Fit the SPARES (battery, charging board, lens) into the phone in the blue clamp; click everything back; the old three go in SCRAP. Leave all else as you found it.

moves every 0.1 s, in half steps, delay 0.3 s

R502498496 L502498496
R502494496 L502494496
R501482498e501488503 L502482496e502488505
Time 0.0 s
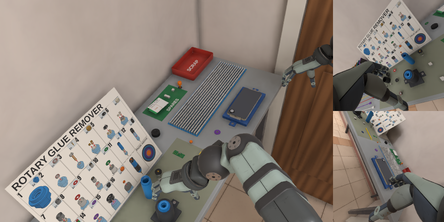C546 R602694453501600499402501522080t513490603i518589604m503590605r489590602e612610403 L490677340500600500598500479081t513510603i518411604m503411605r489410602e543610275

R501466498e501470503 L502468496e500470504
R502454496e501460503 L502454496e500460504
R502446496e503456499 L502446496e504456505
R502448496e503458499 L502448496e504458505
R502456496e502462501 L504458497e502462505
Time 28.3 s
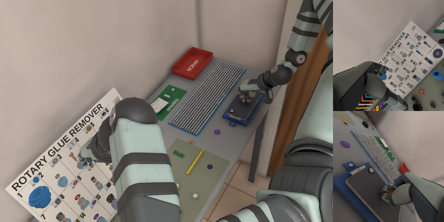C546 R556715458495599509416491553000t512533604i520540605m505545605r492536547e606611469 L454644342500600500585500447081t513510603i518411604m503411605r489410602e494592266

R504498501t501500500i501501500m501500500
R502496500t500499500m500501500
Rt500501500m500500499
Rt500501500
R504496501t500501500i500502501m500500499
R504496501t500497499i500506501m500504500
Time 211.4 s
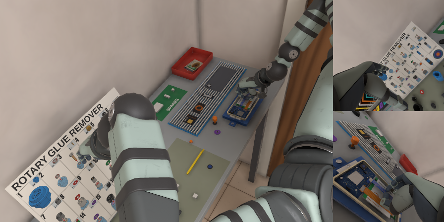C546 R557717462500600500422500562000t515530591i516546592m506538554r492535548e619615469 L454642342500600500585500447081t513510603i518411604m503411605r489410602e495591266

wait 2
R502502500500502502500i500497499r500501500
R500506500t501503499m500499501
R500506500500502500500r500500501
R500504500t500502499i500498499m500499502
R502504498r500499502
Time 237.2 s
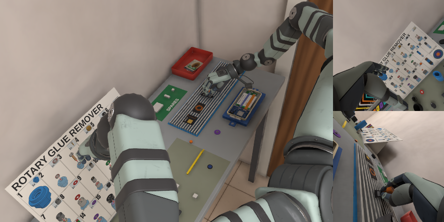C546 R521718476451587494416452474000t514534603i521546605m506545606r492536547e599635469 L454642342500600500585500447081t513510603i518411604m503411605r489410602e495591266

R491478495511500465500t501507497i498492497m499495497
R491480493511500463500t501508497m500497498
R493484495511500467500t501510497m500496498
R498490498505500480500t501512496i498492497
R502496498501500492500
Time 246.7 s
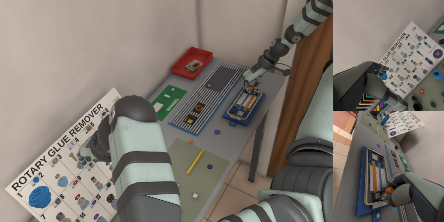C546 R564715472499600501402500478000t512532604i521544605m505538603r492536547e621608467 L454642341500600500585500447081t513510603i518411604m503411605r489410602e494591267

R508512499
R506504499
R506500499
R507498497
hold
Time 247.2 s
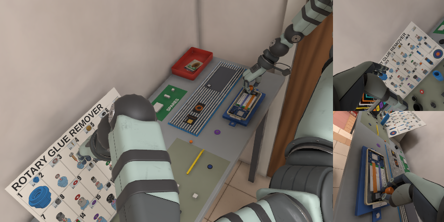C546 R564715472501600501402501478000t512532604i521544605m505539603r492536547e621607467 L454642342500600500585500447081t513510603i518411604m503411605r489410602e495591267

R503502496i497492497
R502504498
R504508501
R504514501
R508520503
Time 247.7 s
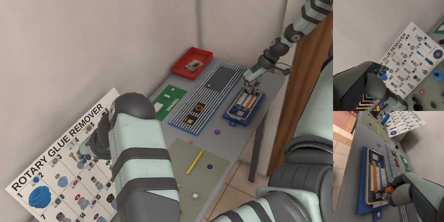C546 R565715472501600501402502478000t512533603i521545605m505539603r492536547e621606467 L454642342500600500585500447081t513510603i518411604m503411605r489410602e495591266

R509526505
R509530505500500498500
R511532506
hold
hold
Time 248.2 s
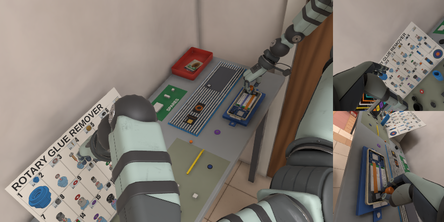C546 R564715472500600501402500478000t512533604i521544605m505539603r492536547e621608467 L454642341500600500585500447081t513510603i518411604m503411605r489410602e495591267

hold
R508526503
R506516501
R506508499
R504498499e504498499
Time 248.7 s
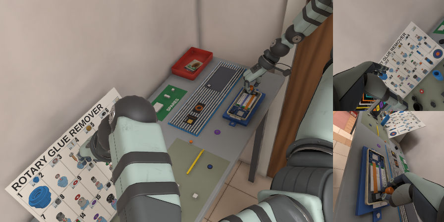C546 R564715472499600501402500478000t512532604i521544605m505538603r492536547e621608467 L454642341500600500585500447081t513510603i518411604m503411605r489410602e494591267

R504494499
R504492499
R503488496t502507498i498494498m500499500
R499486496t502508498
hold
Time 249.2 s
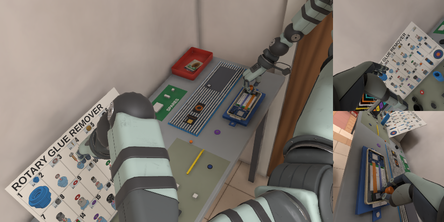C546 R565715472502600501402502478000t512533603i521545605m505539603r492536547e622606467 L453642342500600500585500447081t513510603i518411604m503411605r489410602e495591267

R500496498
hold
hold
R502498498
hold
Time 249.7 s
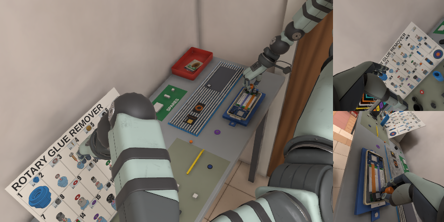C546 R565713472501600501402502478000t512533604i521545606m505539603r492536547e622605466 L454642342500600500585500447081t513510603i518411604m503411605r489410602e495591266

hold
hold
hold
R502502500500510500500
R504506501500518500500
R506506501500512500500
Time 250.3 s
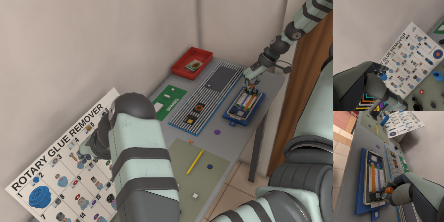C546 R565713472501600501402502478000t512533604i521545606m505539603r492536547e622604466 L454642342500600500585500447081t513510603i518411604m503411605r489410602e495591266

R504504501500504500500
R502506500
R500506498
R500504498
R502504498
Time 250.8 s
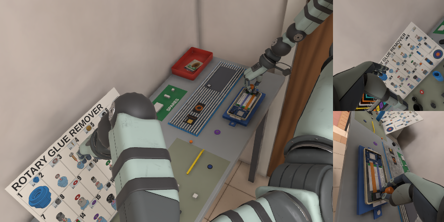C546 R565714472502600501401502487000t512533604i521545606m505539603r492536547e623606466 L454642342500600500585500447081t513510603i518411604m503411605r489410602e495591266

R504506499
R504512501t501510496m500498498
R506516501t501511496i498493497m500497498
R508518503t502513495i498493497m500498499
R510522503
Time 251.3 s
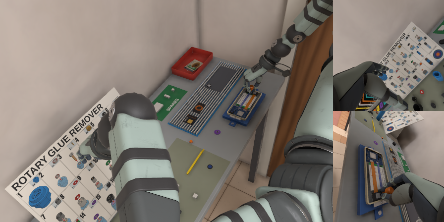C546 R565715472501600501401501487000t512533604i520545606m505539603r492536547e623607467 L454642342500600500585500447081t513510603i518411604m503411605r489410602e495591266

R510524503
hold
hold
hold
R512528504
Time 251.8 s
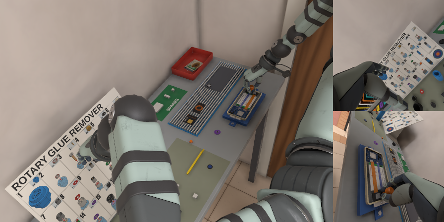C546 R565715472500600501401500486000t512532604i520545605m505538603r492536547e623608467 L454642341500600500585500447081t513510603i518411604m503411605r489410602e494591267

R512530504
hold
hold
hold
R512532504
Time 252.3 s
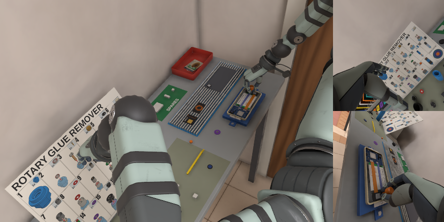C546 R565715472500600501401500486000t512532604i520544605m505538603r492536547e623608467 L454642341500600500585500447081t513510603i518411604m503411605r489410602e494591267

R511534506
hold
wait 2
R510522503
R508510501
R504504499
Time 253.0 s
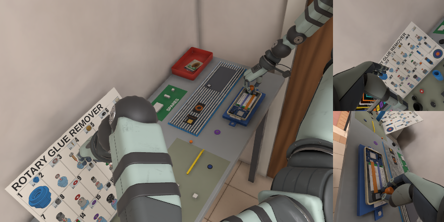C546 R565715472500600501401500486000t512532604i520544605m505538602r492536547e623609467 L454642341500600500585500447081t513510603i518411604m503411605r489410602e494591267

R502498498
R504496499
Rt501510497m500498499
R503500496t501508498i498493498m500499500
R500504498
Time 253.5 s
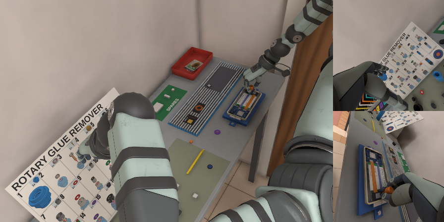C546 R565715473502600501401502487000t512533604i521545605m505539603r492536547e623607467 L454642342500600500585500447081t513510603i518411604m503411605r489410602e495591267

R502508500i498494498
R506514501t501510497i498494498m500499499
R508520503t502512496m500498499
R510526503t502513495i498493497e508528503
R511530506
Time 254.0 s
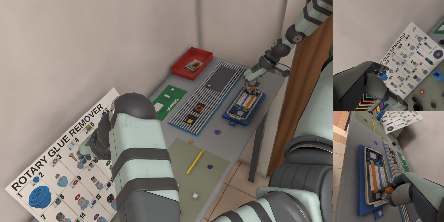C546 R565715472501600501401501486000t512532604i520545606m505538603r492536547e623607467 L454642342500600500585500447081t513510603i518411604m503411605r489410602e495591266

R513534506
hold
hold
hold
hold
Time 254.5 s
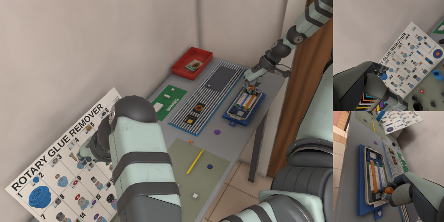C546 R565715472500600501401500486000t512532604i521544605m505538603r492536547e624609467 L454642341500600500585500447081t513510603i518411604m503411605r489410602e494591267

R514520504497502510500
R514508502495502523500
R514506500493500531500
R514506500493500533500
R514506500493500533500
R512508498494500529500
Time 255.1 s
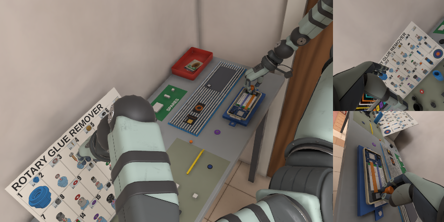C546 R565715473491600499401491487000t513533604i521545605m505539603r492536547e628611466 L454642342500600500585500447081t513510603i518411604m503411605r489410602e494591267

R510512497495500520500
R510516499
R510522499t500510497i497490497m499495498
R510528499t501511496m499496498
R510530499
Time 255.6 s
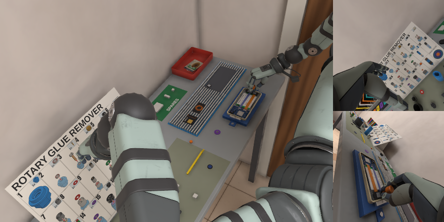C546 R566715473466594493407465488000t513534603i521547606m506541604r492536547e637622463 L454642342500600500585500447081t513510603i518411604m503411605r489410602e495591266

hold
R510530501
hold
hold
R506520499
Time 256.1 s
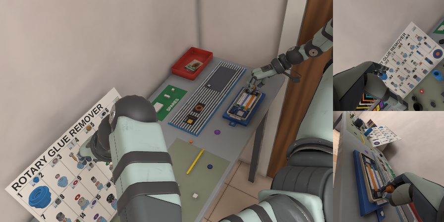C546 R566716473464593493408463488000t513535603i521549607m505542603r492536547e639624462 L454642341500600500585500447081t513510603i518411604m503411605r489410602e494591267

R505510497
R503502496
R501496496
R503492494
R503488494502500502500
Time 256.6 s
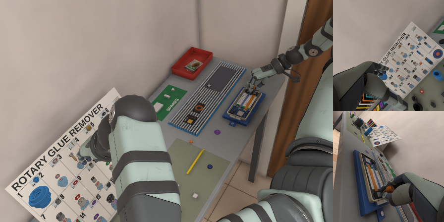C546 R566715473465593493407465488000t513535603i521549607m505542603r492536547e637622463 L454642341500600500585500447081t513510603i518411604m503411605r489410602e495591267

R499482496504500488500t501510496i498493497m500498499
R492480497505500477500m500498500
R490480497507500469500t502511496
R491480495507500467500t501508497i498494498m500499500
R493482495507500469500t502509497
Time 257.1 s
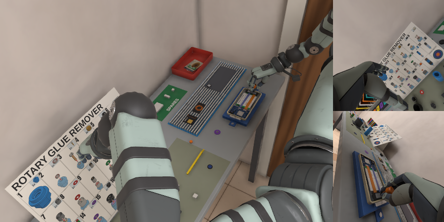C546 R566713473469595494406469488000t512534603i521547606m505540603r492536547e633616465 L454642342500600500585500447081t513510603i518411604m503411605r489410602e495591266

R495488495506500471500t501508497
R499494496505500480500
hold
hold
R502498500
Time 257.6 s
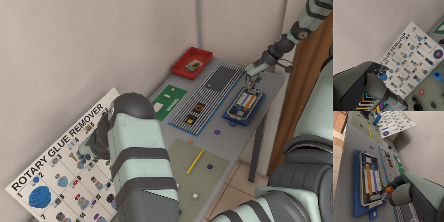C546 R565709472498600500401498487000t513534604i520547606m505540604r492536547e619600465 L454642342500600500585500447081t513510603i518411604m503411605r489410602e495591266

hold
hold
R487500492500502500500
R472500484500506502500t501509497i499495499m500498499
R455498475500508502500e491512505
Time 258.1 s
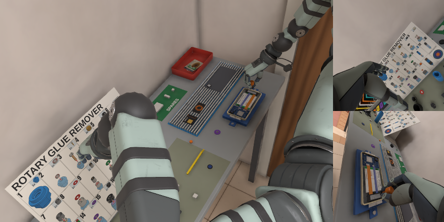C546 R565709472501600501401501487000t513534604i520547606m505541604r492536547e618598465 L454642342500600500585500447081t513510603i518411604m503411605r489410602e495591266

R440498469499510504500e479514507
R425498463499510504500e456514510
R411496457498508502500e436510509
R406496454498508502500
R406498452499508504500
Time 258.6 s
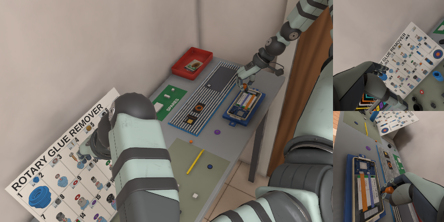C546 R556709468500600501400500493000t513534604i521547606m505540604r492536547e615601466 L454642342500600500585500447081t513510603i518411604m503411605r489410602e495591266

R408498452499508504500
R408496452499508504500
R406496452497508504500
R410498455497508504500
R423500461499508504500
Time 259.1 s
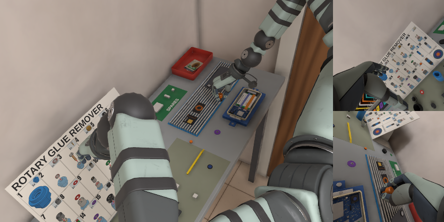C546 R530709456498600500400498500000t513534604i521547606m505540604r492536547e594603467 L454642342500600500585500447081t513510603i518411604m503411605r489410602e495591266

R442504469500508502500
R461510478500510502500
R477514489499508504500
R491512495500504502500
R498508498
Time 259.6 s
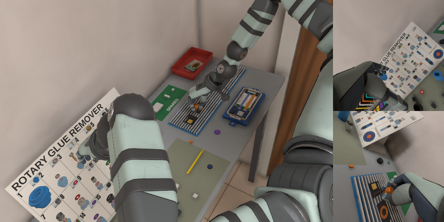C546 R508710445496600499400496508000t513534604i521547606m505540604r492536547e573605460 L453642342500600500585500447081t513510603i518411604m503411605r489410602e495591266

hold
hold
hold
hold
hold
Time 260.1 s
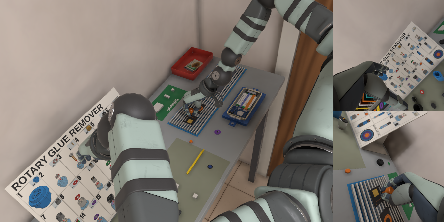C546 R504712443495600499401495512000t513534604i521547606m505540604r492536547e568607459 L454642342500600500585500447081t513510603i518411604m503411605r489410602e495591266

R504500503
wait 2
Rt501510496i499496498m499497498
hold
R502500498
R502512498
R500526498498500498500
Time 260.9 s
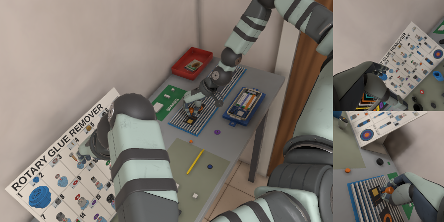C546 R504712443495600499401495512000t513534604i521547606m505540604r492536547e569607459 L454642342500600500585500447081t513510603i518411604m503411605r489410602e495591266

R500526498
R500520498500500498500
R500514498
R502512498
R502508500
